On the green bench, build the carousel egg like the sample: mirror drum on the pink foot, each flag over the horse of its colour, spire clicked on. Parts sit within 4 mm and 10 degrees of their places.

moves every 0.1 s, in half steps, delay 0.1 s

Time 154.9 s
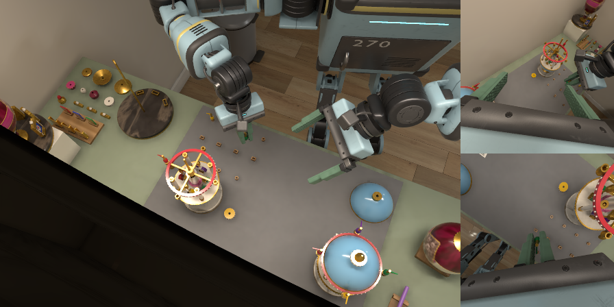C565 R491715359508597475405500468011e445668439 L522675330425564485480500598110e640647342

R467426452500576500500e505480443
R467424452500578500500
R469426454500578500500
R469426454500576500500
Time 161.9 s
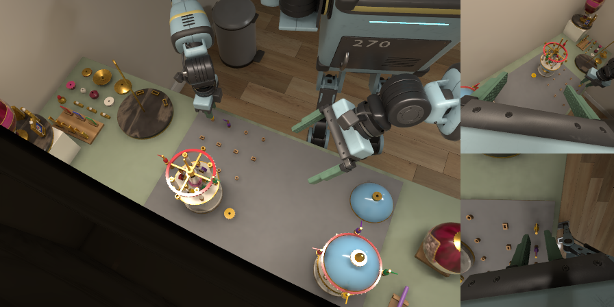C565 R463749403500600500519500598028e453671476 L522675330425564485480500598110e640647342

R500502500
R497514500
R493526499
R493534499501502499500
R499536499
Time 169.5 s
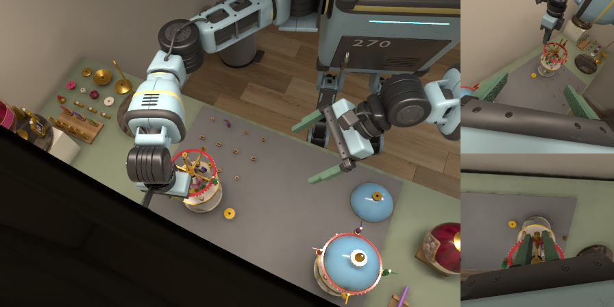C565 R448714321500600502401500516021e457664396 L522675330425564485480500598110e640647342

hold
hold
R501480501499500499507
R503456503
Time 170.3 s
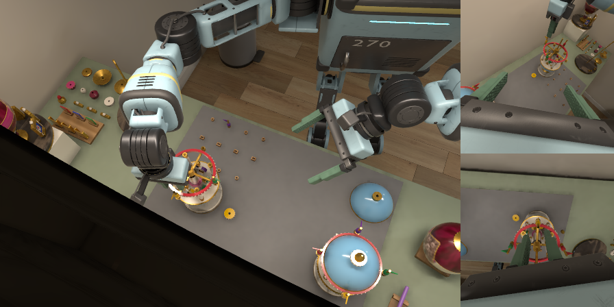C565 R450698324500600501401500514028e456659399 L522675330425564485480500598110e640647342

R546442599500476500500
R546452608500472500500
R545466612501470499500
R544478613501468499500
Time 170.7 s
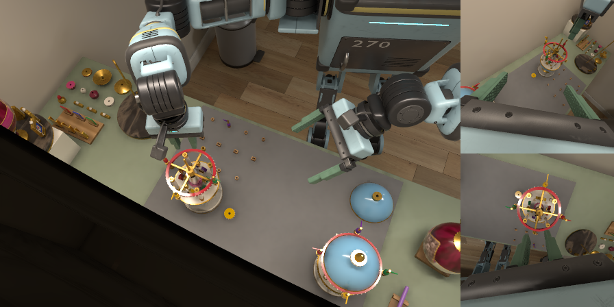C565 R461686349499600500400499493028e447658420 L522675330424564485480500598110e640647342

R543486618501468499500
R541494619501470499500
R539508619501470499500
R537524615501470499500
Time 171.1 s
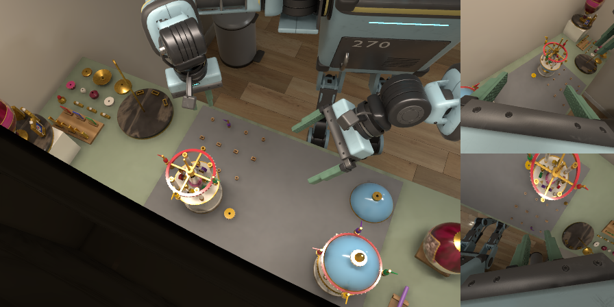C565 R468684371499600500404499473028e445662435 L522675330425564485480500598110e640647342

R532554603501470499500
R526580585501470499500
R519604560501470499500e517538587
R512616538501470499500e518534570
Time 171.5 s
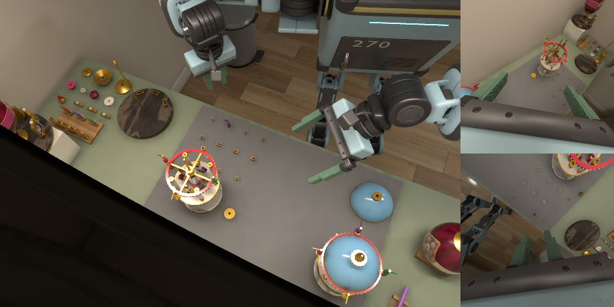C565 R474697392499600500412499452028e446669456 L522675330425564485480500598110e640647342

R507622519501470499500e516518554
R503624508500470500500e512508535
R500622503500472500500e506500521
R499616501500474500500e502500504
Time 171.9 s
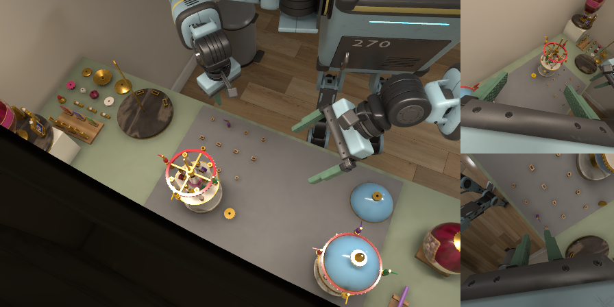C565 R476724396500600500425500434028e450674468 L522675330425564485480500598110e640647342

R499602499499482501500
R499586499497490500500
R499564499499494499500
R500546500500498500500
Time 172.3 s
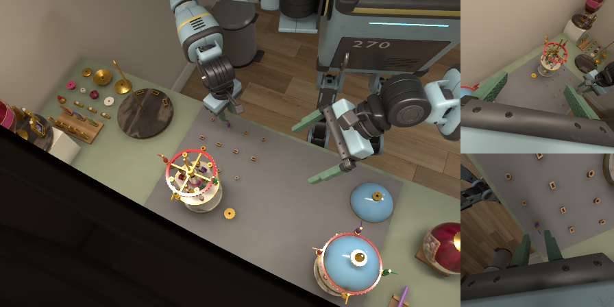C565 R476746396500600500434500425028e449673466 L522675330425564485480500598110e640647342

R500524500
hold
hold
hold
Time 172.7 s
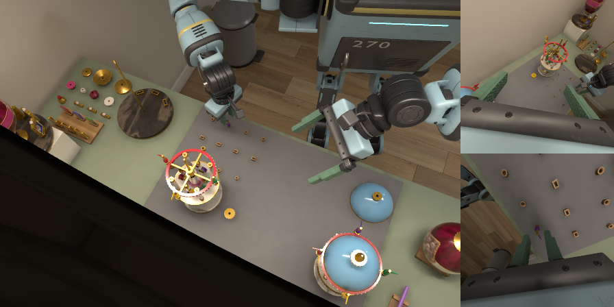C565 R476749396500600500434500425028e449672465 L522675330425564485480500598110e640647342

hold
R500514497
R501528496500498500500
R501536499
R500536500
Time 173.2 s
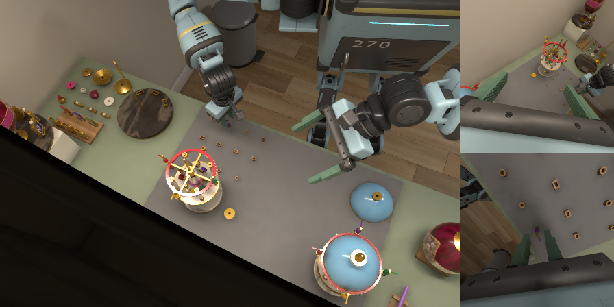C565 R476752396500600500435500424028e448672463 L522675330425564485480500598110e640647342

R500532500
R500524500
R500512500
hold
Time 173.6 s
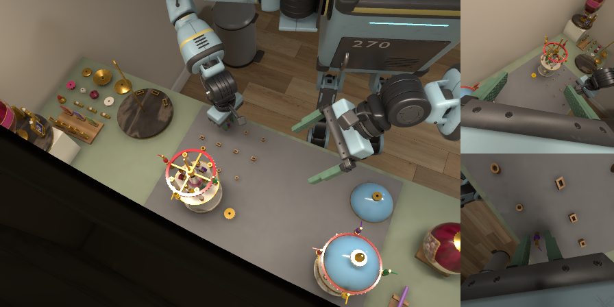C565 R476759396500600500435500424028e447672460 L522675330425564485480500598110e640647342

hold
R500500500500500500480
hold
hold
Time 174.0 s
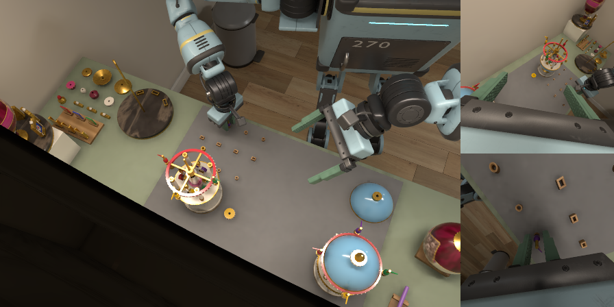C565 R476760396500600500435500424015e447672460 L522675330425564485480500598110e640647342

hold
R500496500
R500480500500500500497
R500460497500502500497e504506520
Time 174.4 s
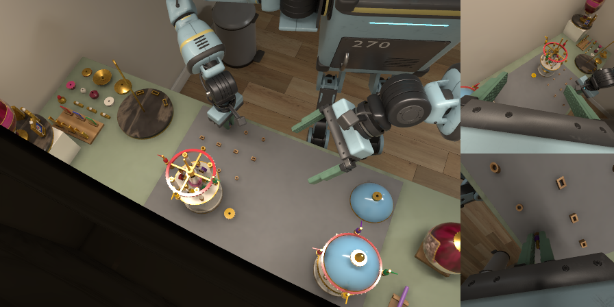C565 R476759396500600500435500424011e447672460 L522675330425564485480500598110e640647342

R498440490500510500500e506508521
R495424482500522500500
R491414474500542500500
R488408465500560500500
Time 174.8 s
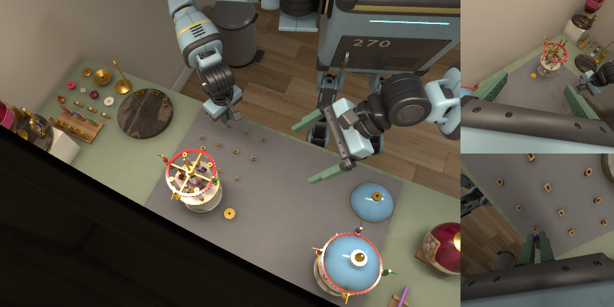C565 R475742392500600500422500437011e448673463 L522675330425564485480500598110e640647342

R488406460500570500500
R488408460501570499500
R486410456501570499500
R484412451500570500497
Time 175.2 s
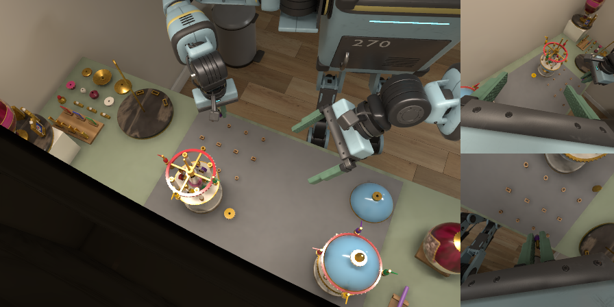C565 R472722383500600500401500484011e446671456 L522675330425564485480500598110e640647342

R484416446500570500497
R481424440500570500497
R476442428500570500497
R474462418500568500497
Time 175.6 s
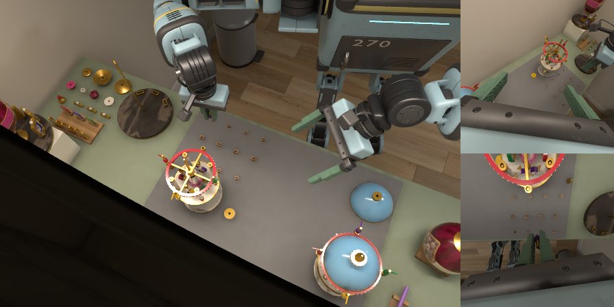C565 R468707372500600500405500530011e445667446 L522675330425564485480500598110e640647342

R474486418500554500497
R477506429500538500497e502484443
R483522453499522501497e503486463
R490526475499510501497e503496481
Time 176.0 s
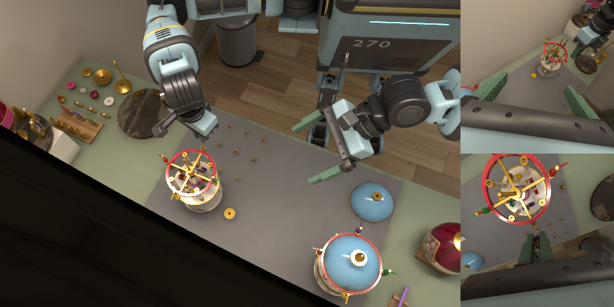C565 R463705356501600500422500562011e445663431 L522675330425564485480500598110e640647342

R497518492499502501497
R499508499500500500497
R500502500500498500497
R500500500500498500497
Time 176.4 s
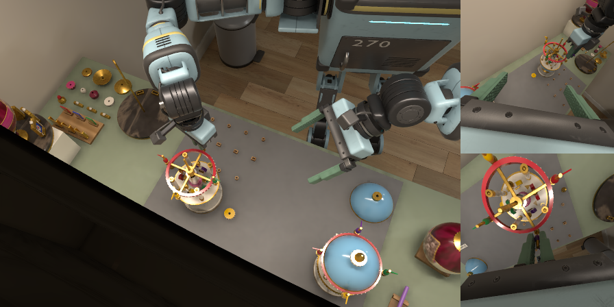C565 R462709354500600500423500564011e446663429 L522675330425564485480500598110e640647342

R501500501500500500497
R501500501500500500497
R500500500500500500497
R500502500501504501497
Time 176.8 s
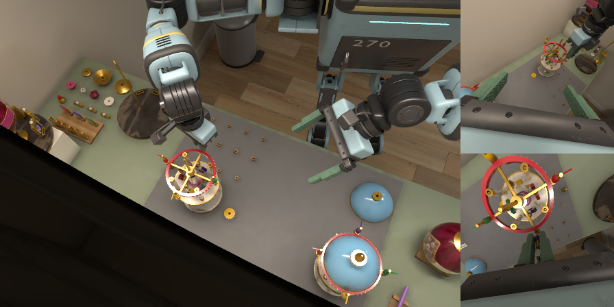C565 R462708354500600500423500564011e446663429 L522675330425564485480500598110e640647342

R501506499503506503497
R501510499503504503497
R501510499501500501497
R500510500500500500497
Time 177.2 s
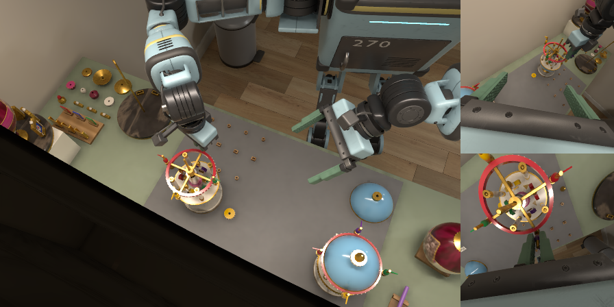C565 R463710353499600502425498566011e446663427 L522675330425564485480500598110e640647342

R500510500500500500497
R499510501500500500497
R500510500500500500497
R500510500500500500497
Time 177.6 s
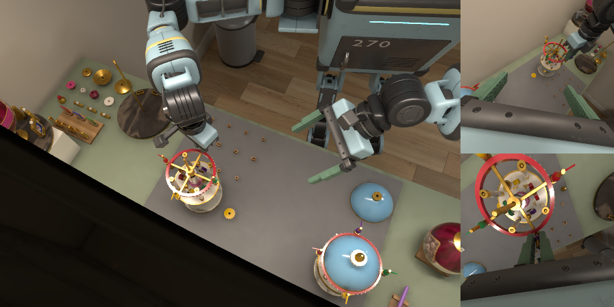C565 R463712354499600502425498566011e446663428 L522675330425564485480500598110e640647342

R500510500500500500497
R500506500500500500497
R500502500500500500497
R500500500500500500497
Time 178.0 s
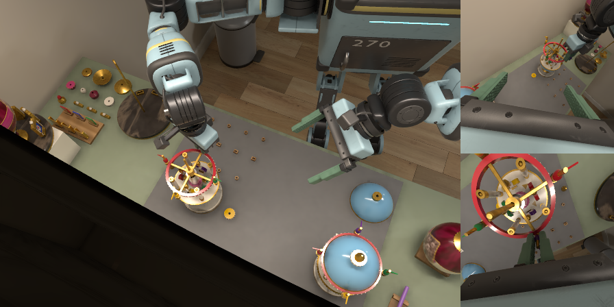C565 R463714354499600502425498566011e446663428 L522675330425564485480500598110e640647342

R500500500500500500497
R500500500500500500510
hold
hold
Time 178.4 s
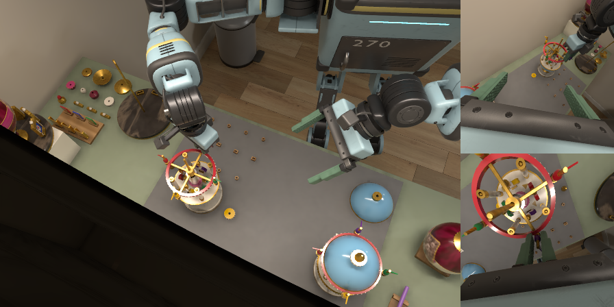C565 R463714354498600502425498566021e446663428 L522675330425564485480500598110e640647342

hold
hold
hold
hold
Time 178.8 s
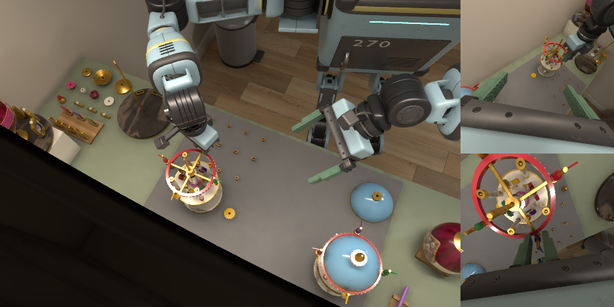C565 R463714354498600502425498566021e446664428 L522675330425564485480500598110e640647342

hold
hold
hold
Le498520496
Le497540492
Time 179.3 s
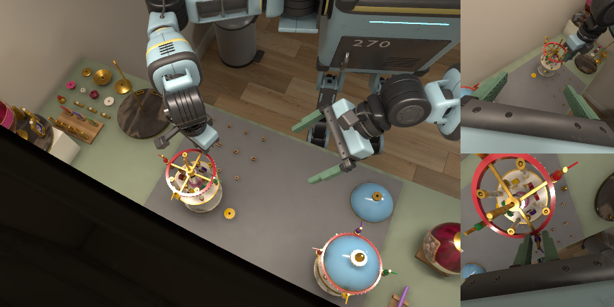C565 R463714354499600502425498566021e446663428 L522675330425564485480500598110e640647342

Le492550491
Le488552492
R500492500499500499525 L501494501e493538496
R501474499497500497500 L509478505e501508499
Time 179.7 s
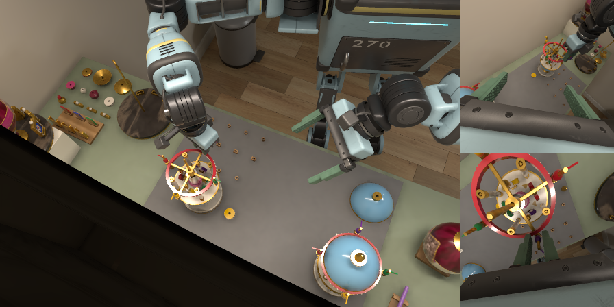C565 R463714353499600502424498566021e446664428 L522675330425564485481500598110e639657340

R508454497497500497500 L518460513
R525438496 L525444517
R549434490499498499500 L531426522
R581446481500496500500e511468454 L537412527
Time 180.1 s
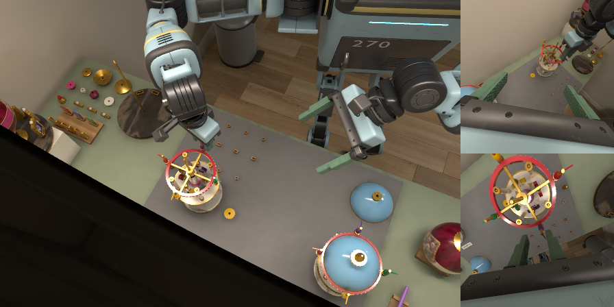C565 R468701352500600500424501565046e446661425 L527663334425564485480500598110e641653341

R605458475501494501500e517466438 L540402530
R616468474500494500500e523466432 L542398531
R619478474501494499500e527468430 L542402531
R619484474500492500500 L539400532
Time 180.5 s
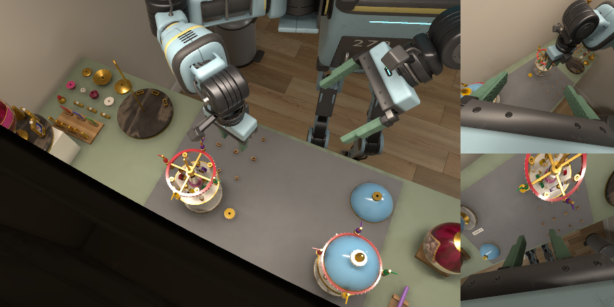C565 R489694348500600500422500562046e449655415 L535644340425564485480500598110e645644342

R620496473500492500500 L537410527
R620510473500492497500 L531424522
R617520473499492499500e550486422 L525438517
R613534475500492500500e556486424 L519454514
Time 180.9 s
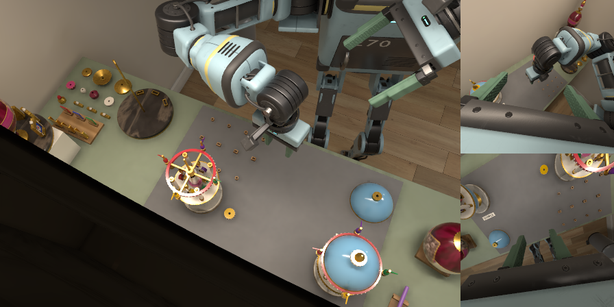C565 R515694342500600500418500558046e458650397 L542626346425564485481500598110e648633346

R610546475500492500500 L512470511
R606554474499492499500 L506482505
R601570477500492500500 L501500499
R595574477500494500500
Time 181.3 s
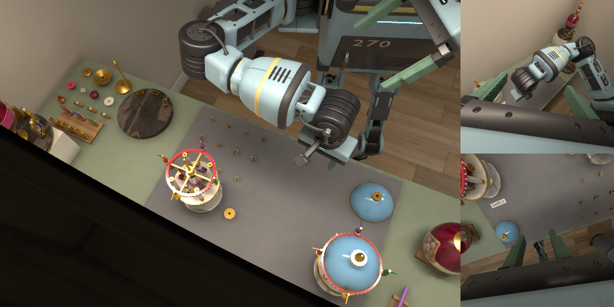C565 R539705337500600500415500552046e472649381 L545620347425564485480500598110e649629348

R591578479499494499500e569530443
R589582480499492499500e569534449
R588582479499492499500e575540451
R585582479500492500500e578544457
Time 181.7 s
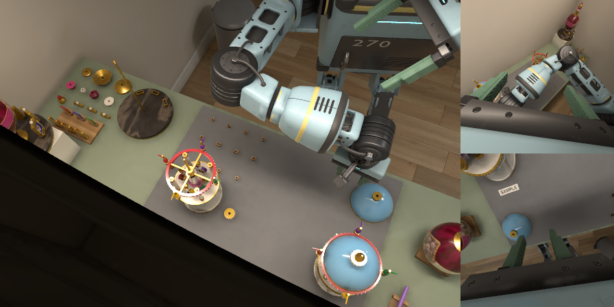C565 R559722333500600500412500548046e488656367 L545620347425564485481500598110e649629348

R580574480e577542464
R570564484499496499500e568538475
R556552488
R542536489
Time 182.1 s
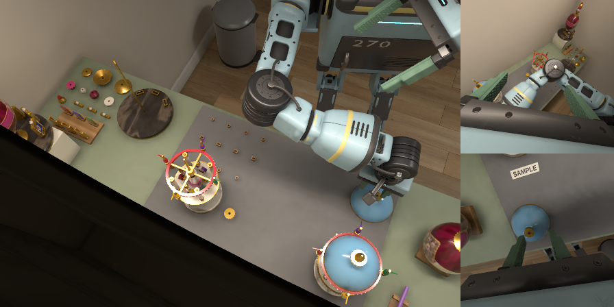C565 R576737329500600500410500544046e504665359 L545620347425564485481500598110e649629348

R527528494
R512514495
hold
hold
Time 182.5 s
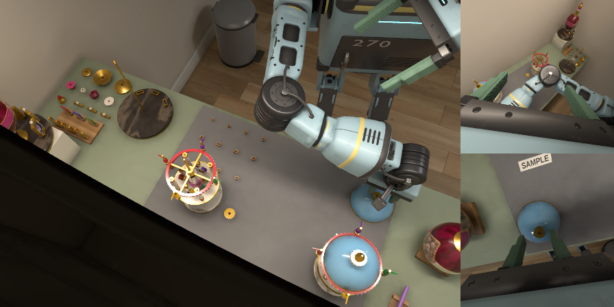C565 R581742328500600500410500544046e511669358 L545620347425564485481500598110e649629348

R496516504
R496532507
R498538506 L500500500
R499530501
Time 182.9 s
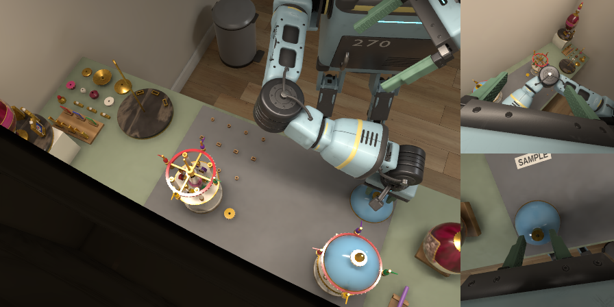C565 R580747329500600500410500544046e511671358 L545620347425564485481500598110e649629348

R500518500
hold
hold
hold
R500500500499500501472
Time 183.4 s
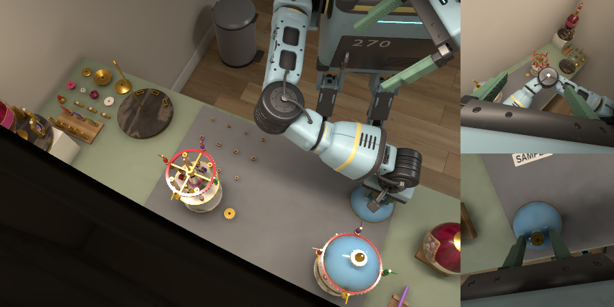C565 R580750329501600500410501544046e511674358 L545620347425564485481500598110e649629348

hold
hold
hold
hold
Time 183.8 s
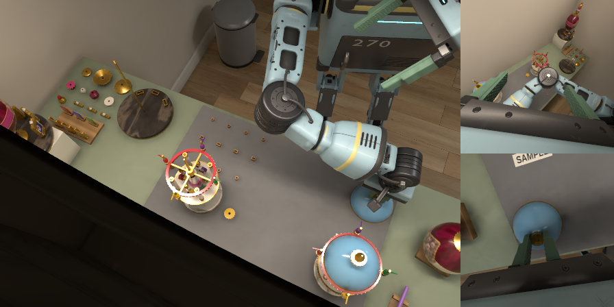C565 R580750329500600499410500544023e511674358 L545620347425564485481500598110e649629348

hold
R497488500500500500494
R492468501
R473450500e472464505
R446438503e447456512
R420430506e423456523
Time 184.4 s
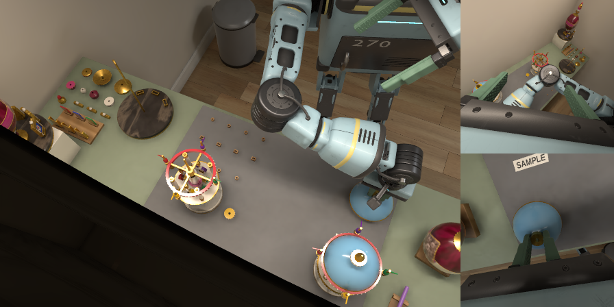C565 R578744329500600499410500544023e508670358 L545620347425564485481500598110e649629348

R401426509503500500500e413458535
R393426509e408458547
R391428508e410462554
R389432508e414468558
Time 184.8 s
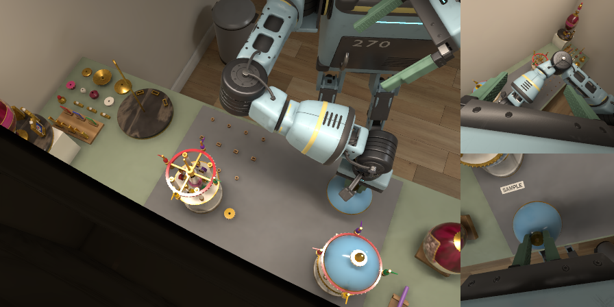C565 R555726331500600500410500544023e485658369 L545620347425564485481500598110e649629348

R389430508e422468561
R389430508
R389428508
R387432510 L496510502
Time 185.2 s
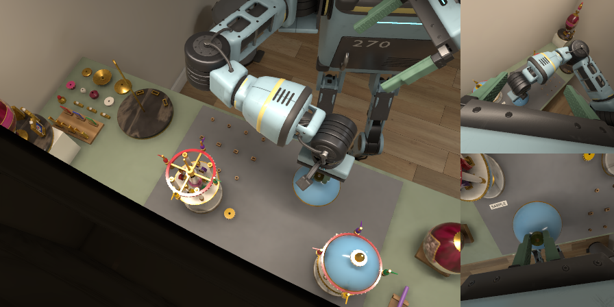C565 R533713332500600500410500544023e472654379 L545620347425564485481500598110e649629348

R389432508500500500500 L489528501501500501500
R389432508e458482562 L477548501500498503500
R389430508e464480562 L470566503499498504500
R390430510 L463584505499498507500
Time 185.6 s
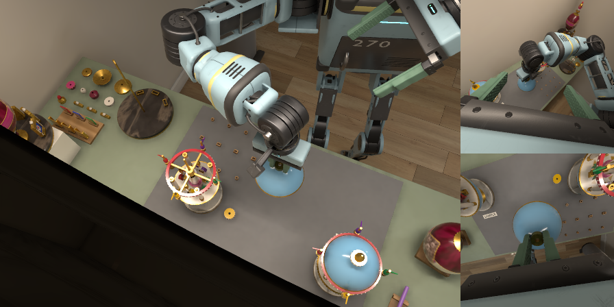C565 R509698334500600500410500544023e460651394 L542626348424563485480500598110e648632347

R389430508 L458600505498498509500
R389432508 L452608506496498510500
R389432508500500500500 L452608506498498511500
R389434508e493486523 L454606507498498511500
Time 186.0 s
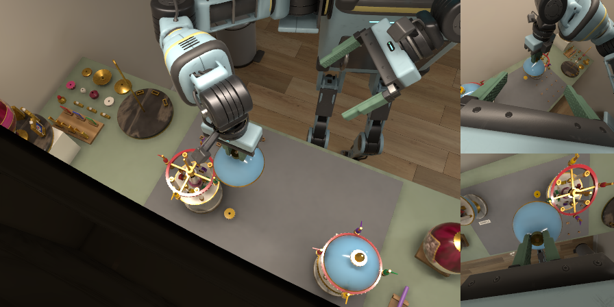C565 R485683335500600500410500544023e455649404 L533646349421558482478500598110e647643343

R389438508e498480517 L454604507498498509500
R403460507e501476514 L459596507498498509500
R428496503e498490514 L465584504499498507500
R457524500 L472566505499498504500
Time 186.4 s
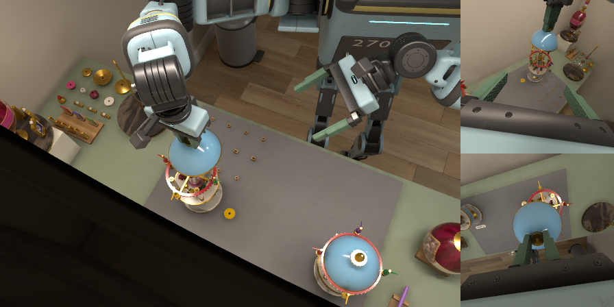C565 R459671337500600500410500544023e454645409 L522671350416551480477500597110e640660340

R482538500 L479548503
R496536499 L487532502499500501500
R501516499
hold
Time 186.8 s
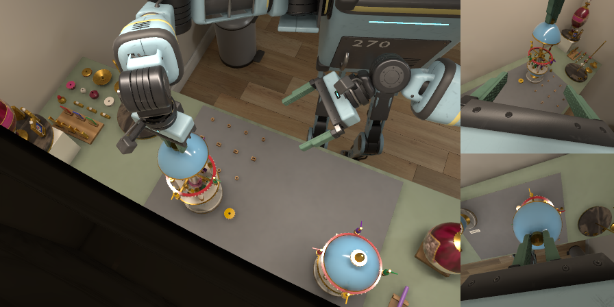C565 R455677337500600500410500544023e453648411 L518680351416550479476500597110e638664340

hold
hold
R499518499497500503500
R497536497496500504500
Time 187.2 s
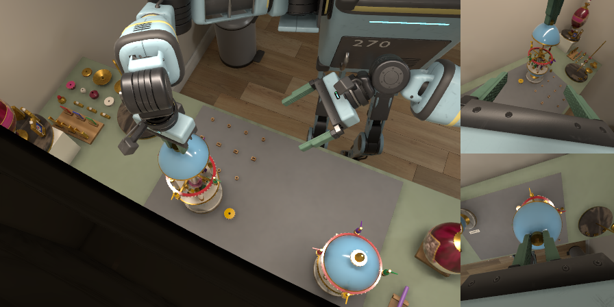C565 R456678337499600500410500544023e452648411 L519680351416550479476500597110e638664340

R496548499497500503500
R497552500
R499544499
R500532500
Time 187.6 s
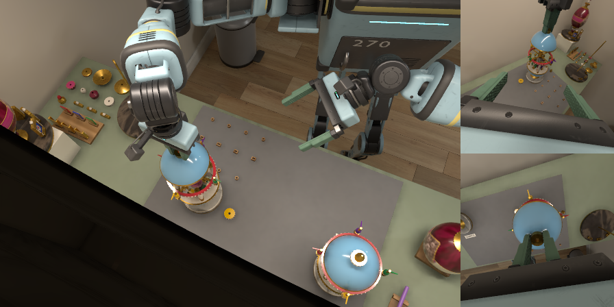C565 R455687337497600498410499544023e451652413 L519680351416550479476500597110e638665340

R500516500
hold
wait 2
R503502500
R503504500
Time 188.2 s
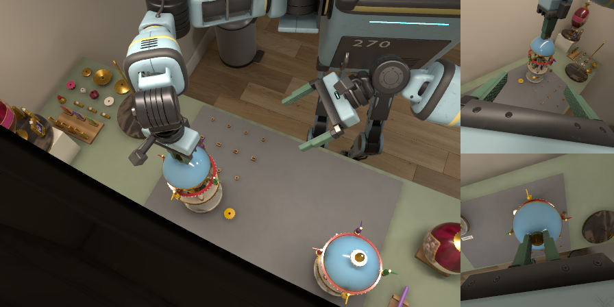C565 R455692337498600498410499544023e450654413 L519680351416550479476500597110e638664340

R500508500
R500510500
R500510500
R500510500
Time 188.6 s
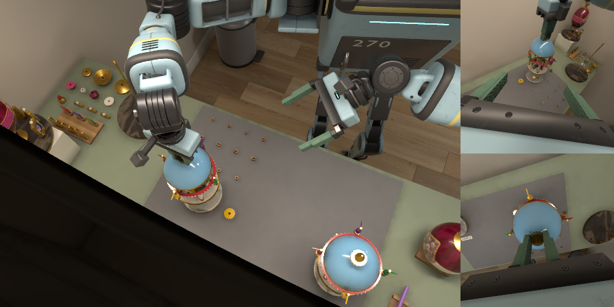C565 R455693337498600498410499544023e450654414 L519680351416550479476500597110e638665340

R499510501
R500512500
R500512500e499496504
R500510500
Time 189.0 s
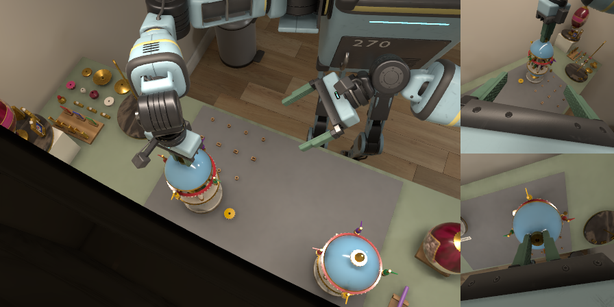C565 R455696337498600498410499544023e450655414 L519680351416550479476500597110e638665340

R500508500 L500500500
R500510500
R500512500
R500510500
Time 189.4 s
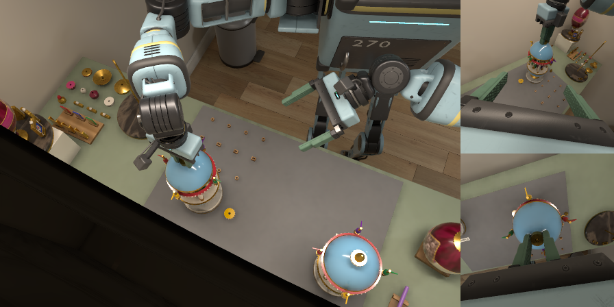C565 R455698337498600498410499544023e449655415 L519680351416550479476500597110e638665340

R500510500
R500510500
R500512500
R500510500
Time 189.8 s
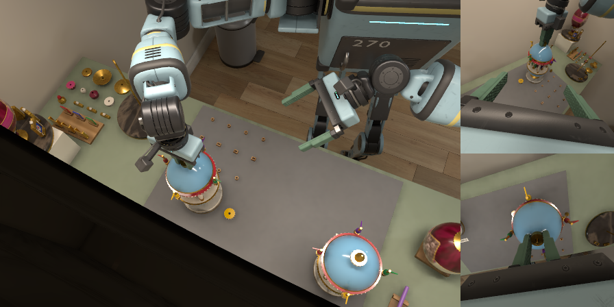C565 R455700337498600498410499544023e449656415 L519680351416550479476500597110e638665340

hold
R500500500499500501500
hold
hold
